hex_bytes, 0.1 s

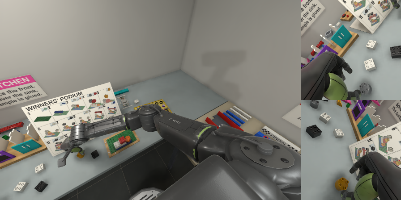R -384 607 227, 0 100 0, -99 0 16, 27, tips 15 17 124, 14 76 125, 7 43 74, -10 40 66, -21 39 60. L -633 571 30, 1 100 0, 15 0 -99, 27, tips 15 -18 124, 15 -76 125, 7 -44 74, -10 -40 66, -22 -39 59. Base. Camera 1440, 0 70 72, 100 0 0

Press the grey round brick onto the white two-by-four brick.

803806804800800800B788008008008008008008008008008008008008008008007F9800882800800800B73800800800800800800800800800800800800800800800800800800
